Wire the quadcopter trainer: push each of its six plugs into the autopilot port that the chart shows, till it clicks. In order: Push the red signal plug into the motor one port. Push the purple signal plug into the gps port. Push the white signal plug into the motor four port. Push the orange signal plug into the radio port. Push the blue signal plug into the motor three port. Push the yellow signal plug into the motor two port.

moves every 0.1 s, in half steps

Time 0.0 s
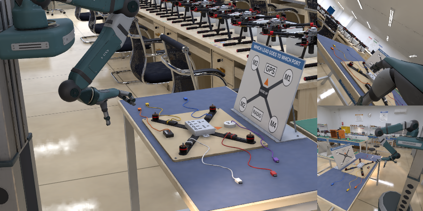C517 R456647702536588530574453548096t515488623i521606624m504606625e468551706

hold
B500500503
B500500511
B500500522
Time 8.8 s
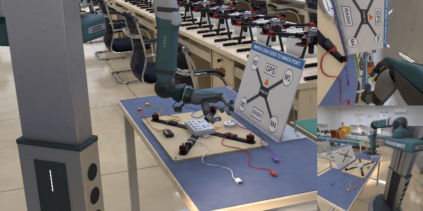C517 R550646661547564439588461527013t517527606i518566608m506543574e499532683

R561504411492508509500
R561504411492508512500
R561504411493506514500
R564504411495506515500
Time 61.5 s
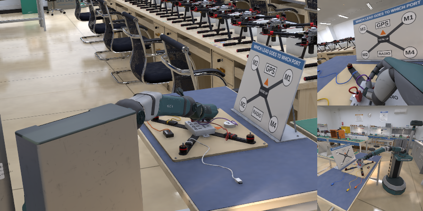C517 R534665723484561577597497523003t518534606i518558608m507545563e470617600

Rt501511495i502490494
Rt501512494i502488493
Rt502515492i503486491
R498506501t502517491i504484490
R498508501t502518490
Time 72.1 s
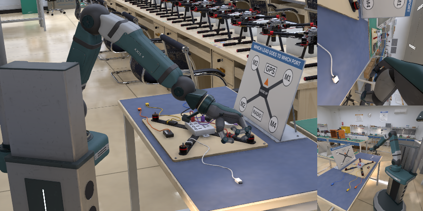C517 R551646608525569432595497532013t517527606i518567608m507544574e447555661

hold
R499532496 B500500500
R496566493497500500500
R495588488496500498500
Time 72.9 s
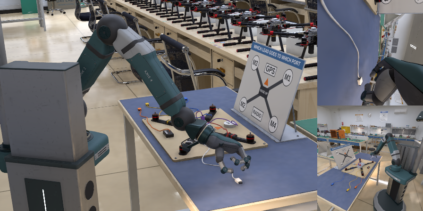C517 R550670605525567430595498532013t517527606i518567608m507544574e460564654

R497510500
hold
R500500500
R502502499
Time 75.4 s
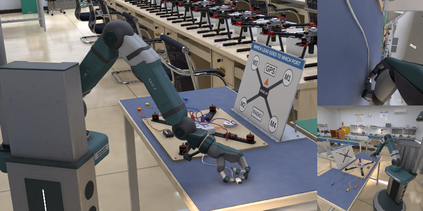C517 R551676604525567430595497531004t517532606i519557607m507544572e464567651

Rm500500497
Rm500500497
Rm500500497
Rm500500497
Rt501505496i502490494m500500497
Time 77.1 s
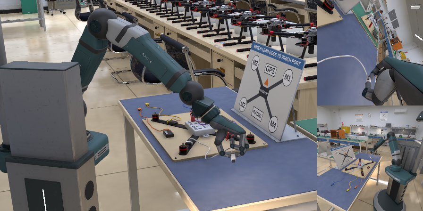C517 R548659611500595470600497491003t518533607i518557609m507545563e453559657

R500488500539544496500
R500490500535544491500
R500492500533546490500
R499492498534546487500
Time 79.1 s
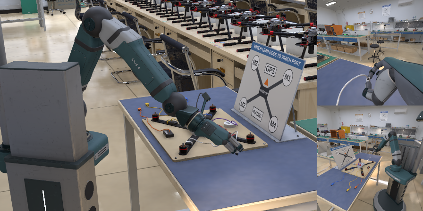C517 R550654613563574523536498407003t518533607i521557609m507545563e449557657

B481500523
R500500500 B473499532
B466499540
B460498547
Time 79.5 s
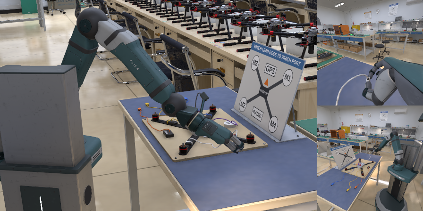C517 R551654616560574530546498411003t518533607i521557609m507545563e445557650

B454498555
R501500502 B448497562
B443497568
B440496573
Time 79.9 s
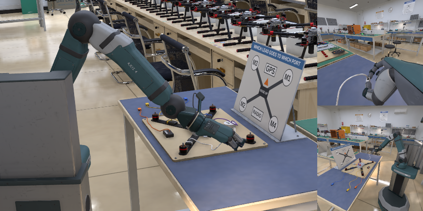C517 R551654622555574539560498420003t518533607i521557609m507545563e441557635

B437496577
R500502503 B434495580
Rt502507496 B433495581
R501500502500500500500 B433495581
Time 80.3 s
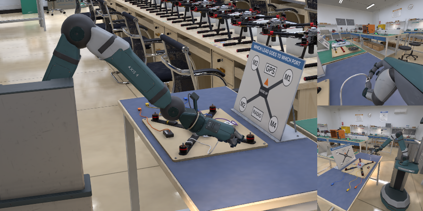C517 R549655630542574553579499439003t518533607i521556609m507545563e440557616

B434495579
B436495577
B439495574
B442496570
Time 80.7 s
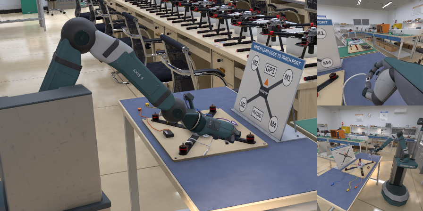C517 R546654636528574561591499459003t518533607i521556609m507545563e443557597

B447496563
R500500500 B452497558
B458497550
B464498542
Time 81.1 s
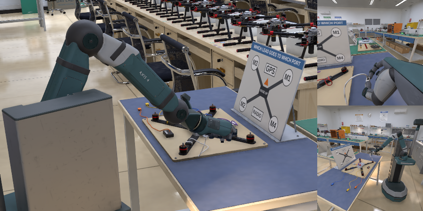C517 R543654640519574565596499474003t518533607i521556609m507545563e448557583

B471498533
R500500500 B479498525
B487499515
R500500500 B494499506
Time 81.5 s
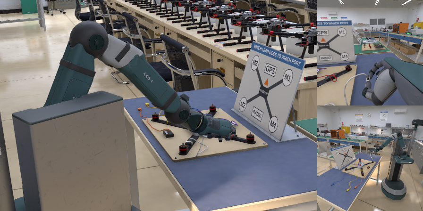C517 R542655641514574566598498482002t518533607i521556609m507545563e451557577

hold
hold
hold
hold
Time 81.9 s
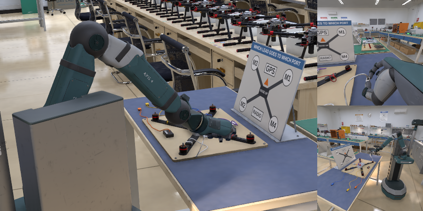C517 R542655641514574566598498482003t518533607i521556609m507545563e452557576

hold
hold
hold
Rt502507496
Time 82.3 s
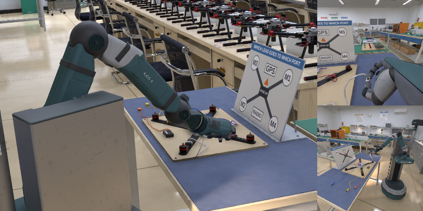C517 R542655641513574566598498482003t518533607i521556609m507545563e451557577

hold
R500500503 B500500500
R505500527500496500500
R511500556500492500500
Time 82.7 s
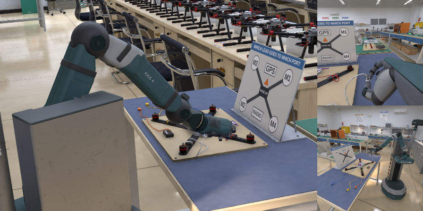C517 R542654643513574566599498483003t519533607i521556609m507545563e452558578

R514500581499488498500
R510500594499486498500
R505500601499484498500
R498498602500484497500t502510494i500487492
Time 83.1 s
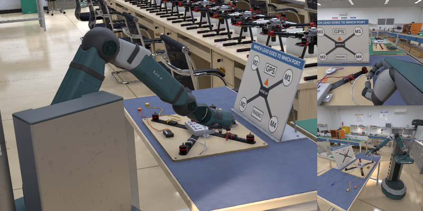C517 R544655665505575566600497495003t519533607i521556609m507545563e457563586

R477498596500484497500t503512493i501485490
R455496586499482498500t503513492i501484489
R436496576499482498500t502515491i503483488
R428496570500482500500t501517490i504482488
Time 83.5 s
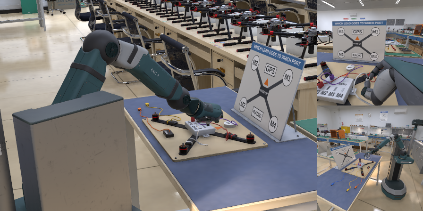C517 R534654683498575566600496508003t521533607i518556609m507545563e457566593

R443504575500484500500t501516491i504483489
R468512580500488500500t500513493i503486491
R492524570501492502500t500511493i503487492
R506528553t500513493i503486491
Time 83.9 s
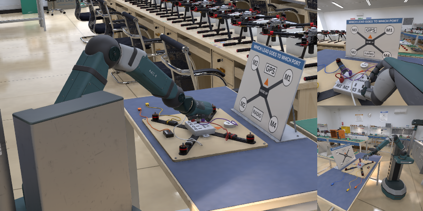C517 R528658698492576565599497516003t521533607i518556609m507545563e457570600

R506518529503500500500t500514492i503484490
hold
R500500500t500510495i502488493m500501499
Rt500507496i501490494
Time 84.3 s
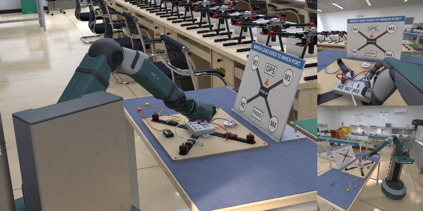C517 R529659700492575566599497516003t520533607i521556609m507545562e458573603

Rt500507496
hold
R499500498500500500500
hold
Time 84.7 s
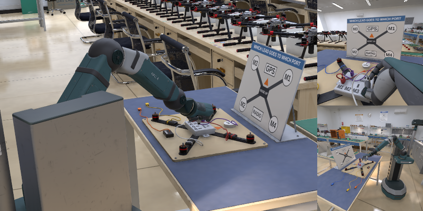C517 R529659700492575566599497516003t520533607i518556609m507546562e458573603

hold
hold
R500482500
R500468500
R500476500
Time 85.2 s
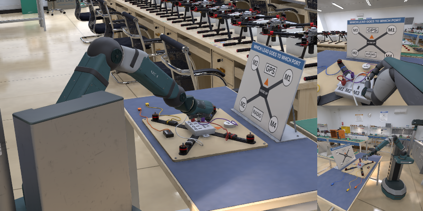C517 R529656700492575566599497516003t520533607i518556609m507546562e458572602

hold
hold
hold
hold
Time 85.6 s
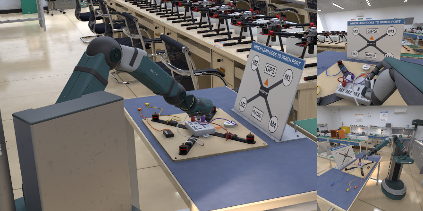C517 R529655700492575566599497516003t520533607i518556609m507546562e457571602

Rt499507496m500499501 B497500502
B487500508
B471500517
B457499524
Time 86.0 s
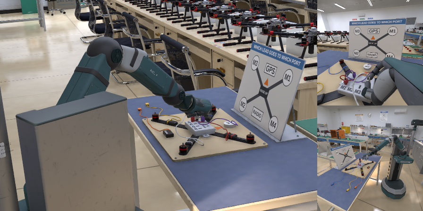C517 R528655699490575566598497519003t520533607i518556609m507545563e459572598

R500498497 B450499528
B450499529
B457499525
B469500519
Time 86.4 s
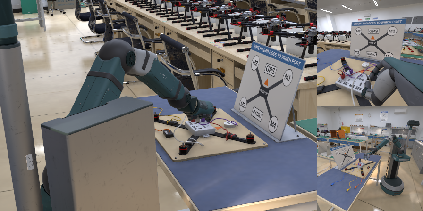C517 R528655691484575565596497527003t520532607i518556609m507545563e468571585

R501500502 B485500508
hold
Rt498507495
hold
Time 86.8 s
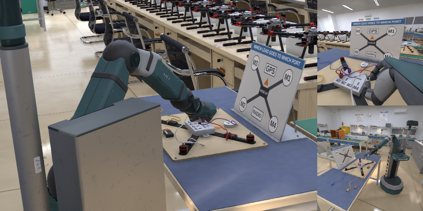C517 R529655690483575564596497528003t520532607i518556609m507545563e470571583

hold
hold
hold
hold
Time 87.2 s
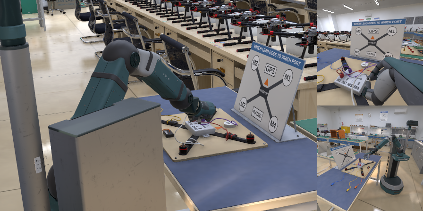C517 R528655690483575564596497529003t519532607i518557609m507545563e470571583

hold
hold
R501510523503500500500
R501518544508500501500
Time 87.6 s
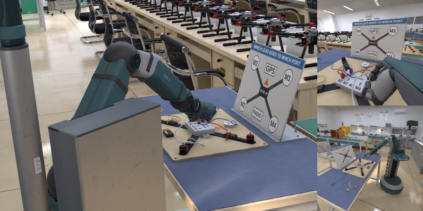C517 R528656693483574565596497529003t519533607i518557609m507545563e471573584

R502520548508500501500t499508495i503488493
R503516540508500501500
R501508523t499507496i501489493
Ri496490494
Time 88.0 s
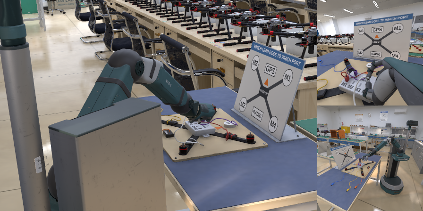C517 R529659700483571569596496529002t517533607i525556609m507545563e472579590

hold
hold
hold
hold
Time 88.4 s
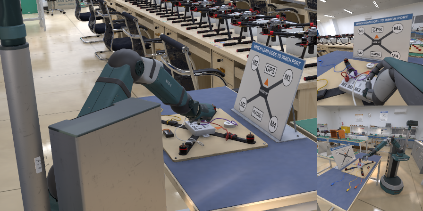C517 R529659700483570569596496529003t517533607i518557610m507545563e472579590

hold
hold
hold
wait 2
R505504509504504505500
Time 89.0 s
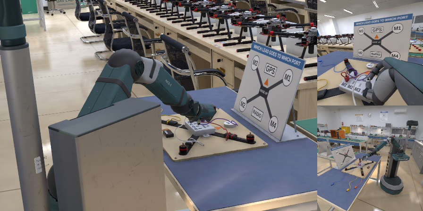C517 R529659700483570569596496529003t517533607i518556609m507545563e472579590

R509510516505506509500
R507520515504506507500
R505524509502504506500
R503520503
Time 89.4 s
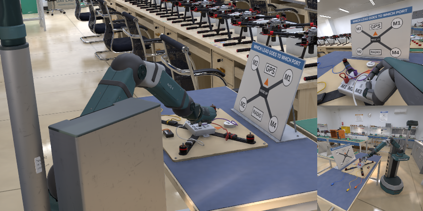C517 R530663703481567571597500525003t517533607i518557609m507545563e474583592

R501512502
R500508500
R499508498
hold
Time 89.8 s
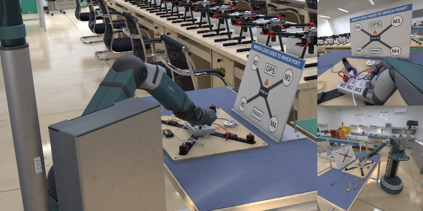C517 R530664703481567572597500525003t517533607i518557610m507545563e474584593

Rt502508495i503487491
Rt501510494i503486490
Rt502512493i504484489
Rt501514492i504483488
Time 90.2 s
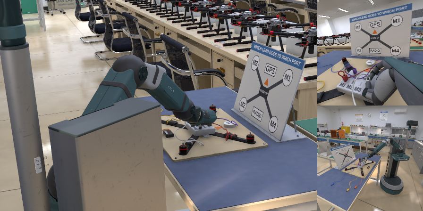C517 R530665703482567572597501525003t518533607i519557609m507545563e474584593

Rt501516491i504481487
Rt501516490i505481486
hold
hold
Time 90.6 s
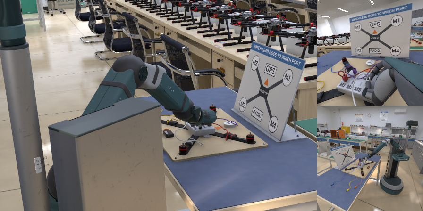C517 R530665703482567572597500525003t518533607i518557609m507545563e474584593

R498504501
R497506503
R497508503
R498510501
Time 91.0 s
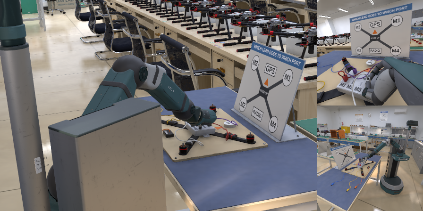C517 R530665703482567572597500525003t518533607i518557609m507545563e474584593

R498512501
R496514501
R496516501
R496518501
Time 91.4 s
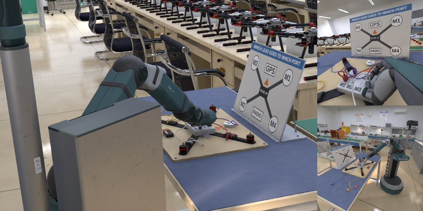C517 R530665703482567572597500525003t519533607i518557609m507545563e474584593

R496522501
R497522503
R497524503
R497528503
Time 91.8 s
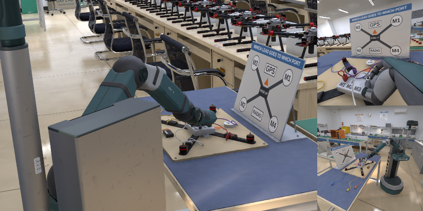C517 R530666703482567572597500525003t520533606i518557608m507545563e475584593

Rt500517490i504481488
hold
R496522501
hold
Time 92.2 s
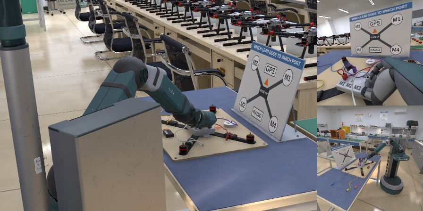C517 R530667703482567572597500525003t521533606i519557609m507545563e475585594

hold
hold
hold
R494516500
R494518500
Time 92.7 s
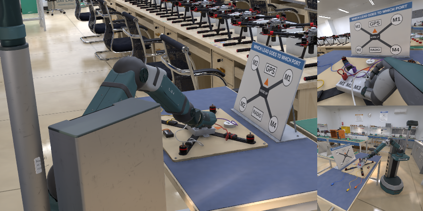C517 R530667703482567572597500525003t521533606i519557609m507545563e475585594

R493520501
hold
hold
R494512500
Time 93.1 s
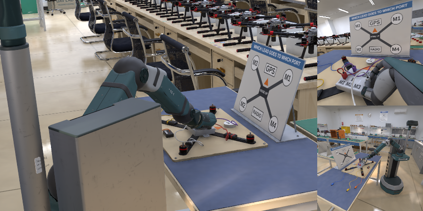C517 R530668703482567572597500525003t521533606i519557609m507545563e475585594

hold
hold
R497508500500500500500
R498502501
R498498501
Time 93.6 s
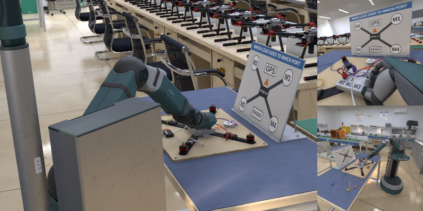C517 R530668703482567572597500525003t521533607i519557609m507545563e475585594

R498496501
R498494501
hold
R500496500
